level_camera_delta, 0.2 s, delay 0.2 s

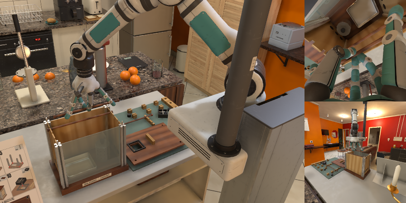R -237 636 961, 0 100 1, -52 -1 85, 5, tips 0 -10 146, 95 -31 143, 6 9 147, -6 9 147, -100 -32 140. Base. Camera 935, 2 53 85, 100 -5 0

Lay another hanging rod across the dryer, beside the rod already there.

R494526455499500500495t500512493i504499497m492490493r508489492l500500500 B500500500
